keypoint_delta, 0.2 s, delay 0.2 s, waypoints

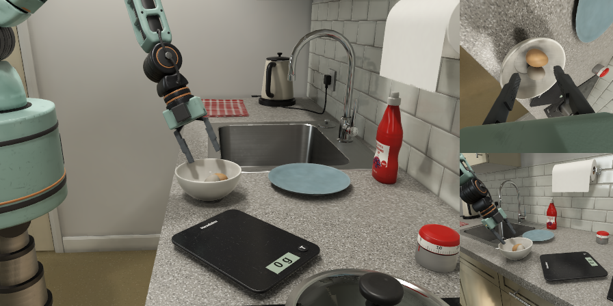R -60 294 851, 41 88 -25, 90 -43 -1, 57. Camera 387, 0 32 95, 100 0 0

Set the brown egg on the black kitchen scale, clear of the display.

R522560450517504556513498574
